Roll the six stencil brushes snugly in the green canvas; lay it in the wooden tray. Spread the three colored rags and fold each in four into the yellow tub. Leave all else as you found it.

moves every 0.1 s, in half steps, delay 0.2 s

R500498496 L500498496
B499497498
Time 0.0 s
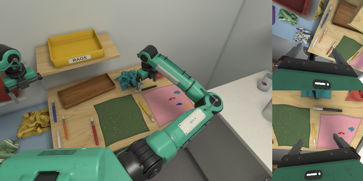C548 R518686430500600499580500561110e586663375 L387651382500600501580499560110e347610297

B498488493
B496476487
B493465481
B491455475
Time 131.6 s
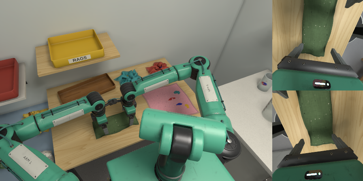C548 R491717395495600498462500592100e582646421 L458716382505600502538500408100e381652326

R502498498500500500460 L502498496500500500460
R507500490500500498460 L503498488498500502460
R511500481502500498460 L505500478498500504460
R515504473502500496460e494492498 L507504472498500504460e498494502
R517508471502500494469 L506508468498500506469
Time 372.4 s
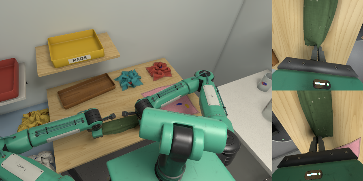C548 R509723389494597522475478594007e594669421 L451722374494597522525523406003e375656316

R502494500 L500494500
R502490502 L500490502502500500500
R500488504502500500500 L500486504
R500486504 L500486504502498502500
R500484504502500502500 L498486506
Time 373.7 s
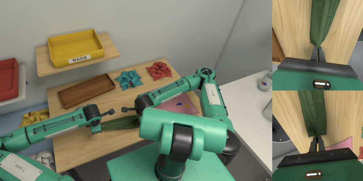C548 R508716392493596525475474593007e594664421 L450715378493596525525526407003e375652316

R498484506 L498482506504500502500
R500486506504502502500 L500484506504500502500
R500484506506502500500 L500484506504500502500
R500484506504500500500 L498484504504500500500
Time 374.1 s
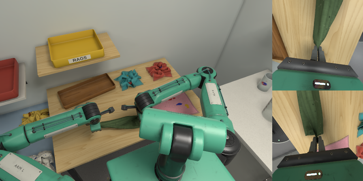C548 R508713394492596527475471592007e595663421 L449712380492596528525529408003e375651315

R500486504504500502500 L498486502504500500500
R500488502 L500488502
R500492502e500486500 L500490502502500502500
Re500488500
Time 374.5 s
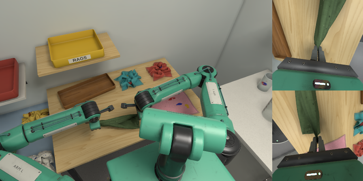C548 R508710396492595531476468592007e594661421 L449709381492595531525532409003e375650315

R502498498
L502498498
hold
hold
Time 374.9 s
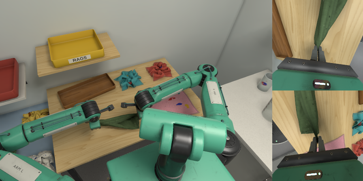C548 R507709396492595531476468592007e594659421 L449708382491594532525533409003e375649315

hold
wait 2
R502502494 L502502496
R504504490502500500500 L504506494
R505508486 L504510492498500498500
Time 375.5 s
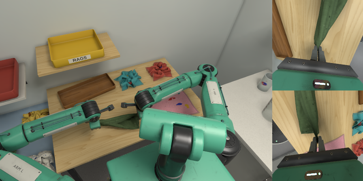C548 R507709396492595531476468592007e594659421 L449708382491594532525533409003e375649315

R505512482 L504514490496500498500
R505514480500498500500 L503516488496500498500
R505514482 L505514488496502498500
R505516484 L505514490
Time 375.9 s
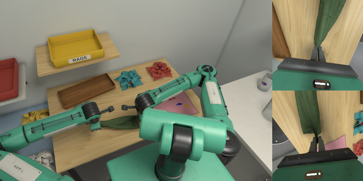C548 R508711393492594532476467591007e593660421 L449711380492595530525531408003e375650315

R507516484 L504514490498500500500
R507516484 L503514488496500498500
R505518486 L505514488496500498500
R503518486 L505514488
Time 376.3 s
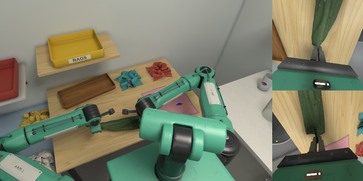C548 R509715390491594532475467591007e592662421 L450714378493596528525529407003e375652315

R503518486 L505514488498500500500
R505518488 L503514488496500500500
R505516490 L504512490
R504512494 L504508492498500500500
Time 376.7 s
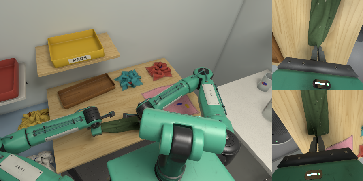C548 R510719387491594532475467591007e591665421 L451718376494596526525526407003e375654315

R502508496 L504506494
R502504496
hold
L502498498
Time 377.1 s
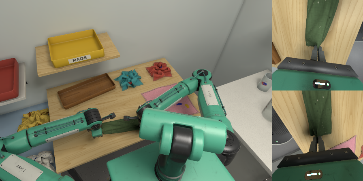C548 R510722386491594532475467591007e591668421 L451720375494597524525525406003e375655315

hold
R502498498500500500539 L502498498
hold
hold
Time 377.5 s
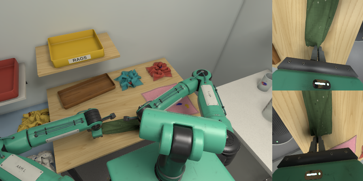C548 R510722386491594532475467591007e591668421 L451720374494597524525525406003e375656315

hold
hold
hold
hold
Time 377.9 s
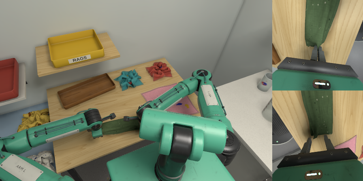C548 R510722386491594532475467591046e591668421 L451720374494597524525525406003e375656315

R500496498498502498500
R500494496494504498500
R496494494488506499500
R494496492486508497500
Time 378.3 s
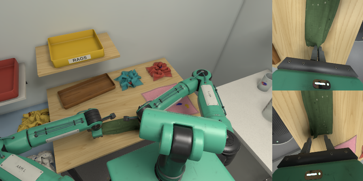C548 R510722386492595531475468591046e591668421 L451720374494597524525525406003e375656315

R488500491486508497500
R484502491486506497500
R488504493486506499500
R496506494488504499500
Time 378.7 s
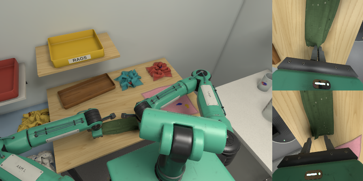C548 R508722384496597522480477595046e589668421 L451720374494597524525525406003e375656315

R500510498492502498500
R502514498496502498500
R502516498496502500500
R502516498496502500500
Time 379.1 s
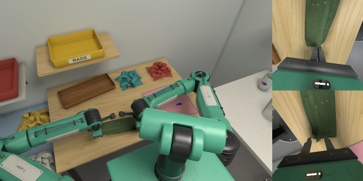C548 R506723384498599514482486597046e589670421 L451720374494597524525525406003e375656315

R502514500
R502510500498500500500
hold
R502500498
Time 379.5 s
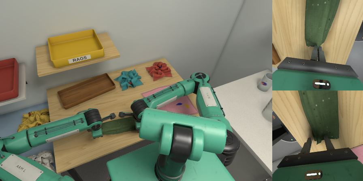C548 R507727384498599511484489598046e589673421 L451720374494597524525525406003e375656315

hold
hold
hold
hold
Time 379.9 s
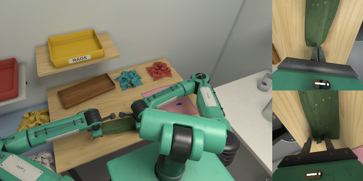C548 R507727384498599510484489598045e590673421 L451720374494597524525525406003e375656315

hold
hold
R502500500500500500497
R500500502
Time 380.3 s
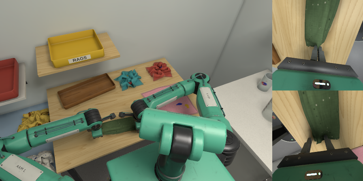C548 R507728384498599510484489598045e590673421 L451720374494597524525525406003e375656315

R500500504500500500497
R500500504
R500500504500500500497
R500500506
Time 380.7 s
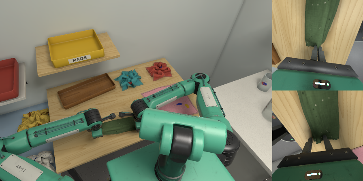C548 R506728384498599510483490598040e590673420 L451720374494597524525525406003e375656315

R500500504502500500497
R500500504
R500500504500500500497
R500500506
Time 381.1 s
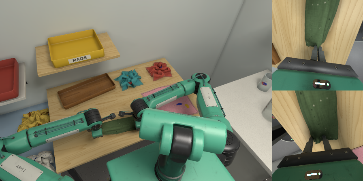C548 R506728385499599510483490598034e590673420 L451720374494597524525525406003e375656315

R500500504500500500497
R500498504
R500498504502500500497
hold
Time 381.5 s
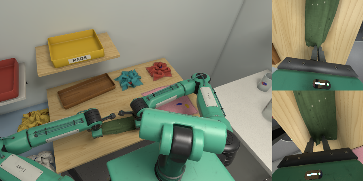C548 R506728386499600510483490598029e591673420 L451720374494597524525525406003e375656315

R502500500500500502497
hold
R502498498500500500497
hold
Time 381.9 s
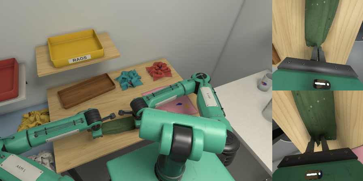C548 R506728387498599510483490598023e591673420 L451720374494597524525525406003e375656315

R500500498500500500497
hold
R502498498500500500497
hold
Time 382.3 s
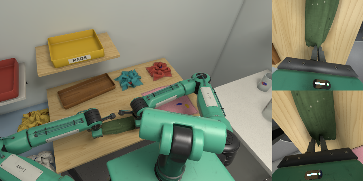C548 R506728387498599510484490598017e591673420 L451720374494597524525525406003e375656315

R502500500500500500497
R502500500500500500493
R502500498500500500494
hold
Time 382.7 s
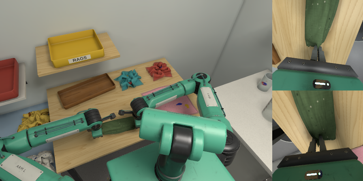C548 R506728387498599510484490598012e591673420 L451720374494597524525525406003e375656315

hold
hold
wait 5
R502496498
R502492498 L502496500
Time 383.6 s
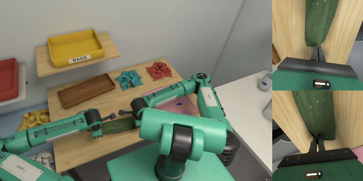C548 R506728387498599510483490598007e591673420 L451720374494597524525525406003e375656315

R500486500502500500500 L500494502
R500482502504498502500 L498492504500502500500
R500482502506498502500 L498490506e504490504
R502482504506498502500 L500490506
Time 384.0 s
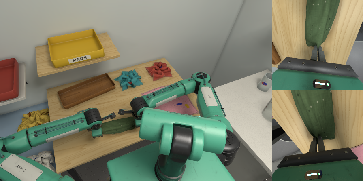C548 R506726387498599511483489598006e591672421 L451720375494597524525525406003e375655315

R500484504506498502500 L500490504
R500482506506496502500 L500490504
R500484506506496500500e500480502 L498492504
R500484506506498500500 L500492504
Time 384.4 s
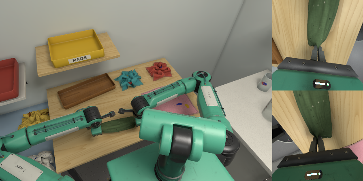C548 R506723388497599515482484597006e591670421 L451718376494597524524525406003e375654315

R500484504504498502500 L500492502
R500484504504498502500 L500492502
R500482506506498502500 L500488504502500500500
R500484506506498502500 L500490504
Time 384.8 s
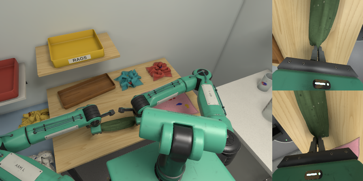C548 R506719390496598519480481596006e590667421 L450717377494597524524525406003e375652315

R500486506504498502500 L500490502
R498486506504498500500 L500490502
R500488506504498500500
R500492502 L500494500
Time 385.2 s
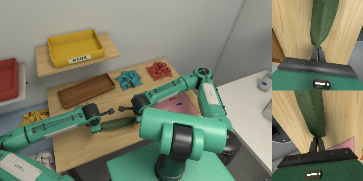C548 R505716391495597522478477595006e591665421 L450715378494597524524525406003e375652315

hold
hold
hold
hold
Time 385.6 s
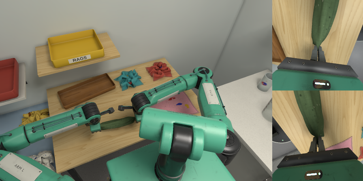C548 R505715392495597524478476594006e590664421 L450714379494597524524525406003e375651315

R500498500
R500494502502498502500 L502494500502500502500
R500490504 L500490502
R500484506502498502500 L500486504
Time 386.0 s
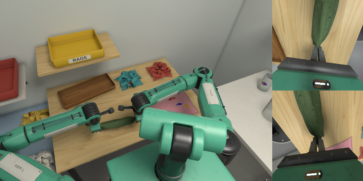C548 R505715392495597524477476594006e590664422 L450714379494597525524525406003e375651315

R498482508504498502500 L498484506502500500500
R498482508 L498482508504500502500
R498482508504498500500 L498482508
R496482510504498502500 L498482506502500502500
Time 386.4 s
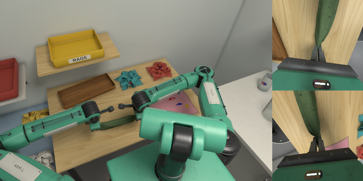C548 R504712394493596526476473593006e591662422 L449711380493596526524527407003e376650315

R496482510504498502500 L496482506504498502500
R496482510504498502500 L496484506
R496484508 L498486506504498500500
R498488506504500500500 L498488504504498500500
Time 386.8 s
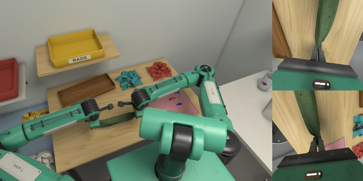C548 R503709397492596528475471592006e591660422 L448708382492596528525530408003e376648315

R500492504 L498490502
R500494502
hold
R502498498
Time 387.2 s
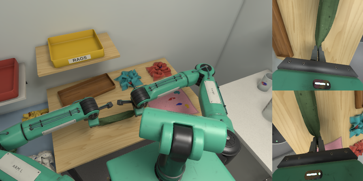C548 R503707398492595530475469592006e591658422 L448706383492595530526531408003e375648315

hold
hold
hold
hold
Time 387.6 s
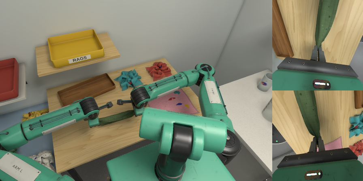C548 R503707398492595530475469592006e591658422 L448706383492595530526531408003e375648315

L504498498
hold
hold
hold
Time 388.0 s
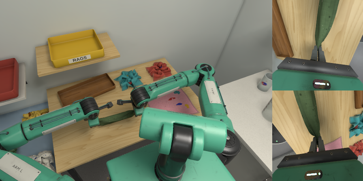C548 R503707398492595530475469592006e591658422 L448706383492595530526531408003e376648315

hold
hold
hold
hold
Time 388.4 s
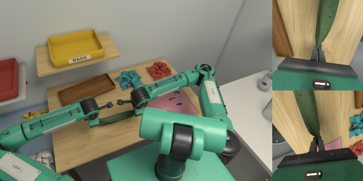C548 R503707398492595530475469592006e591658422 L448706383492595530526531408003e376648315

hold
hold
hold
hold
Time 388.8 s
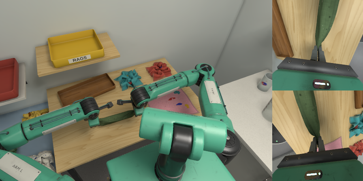C548 R503707398492595530475469592006e591658422 L448706383492595530526531408003e376648315

hold
hold
hold
hold
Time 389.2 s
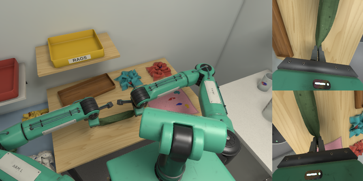C548 R503707398492595530475469592006e591658422 L448706383492595530526531408003e376648315

hold
hold
hold
hold
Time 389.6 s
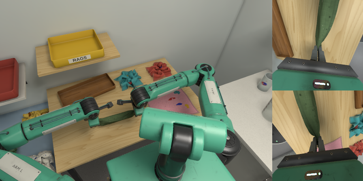C548 R503707398492595530475469592006e591658422 L448706383492595530526531408003e376648315

hold
hold
hold
hold
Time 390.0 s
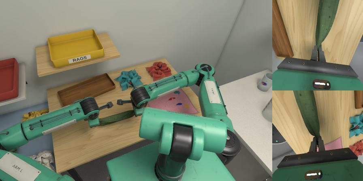C548 R503707398492595530475469592006e591658422 L448706383492595530526531408003e376648315

hold
hold
hold
hold
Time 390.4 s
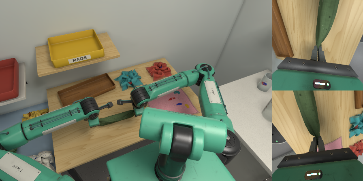C548 R503707398492595530475469592006e591658422 L448706383492595530526531408003e376648315

hold
hold
hold
hold
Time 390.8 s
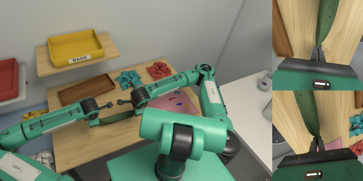C548 R503707398492595530475469592006e591658422 L448706383492595530526531408003e376648315

hold
hold
hold
R500498500500498502500 L500498500
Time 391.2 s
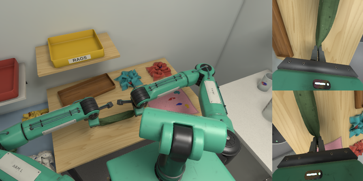C548 R503707398492595530475469592006e591658422 L448706383492595530526531408003e376648315

R496496506502498502500 L496496504504498502500
R493492514506498502500 L493492510506498504500
R485490525510496504500 L487490517508498504500
R480488531510494504500 L483488521510496504500
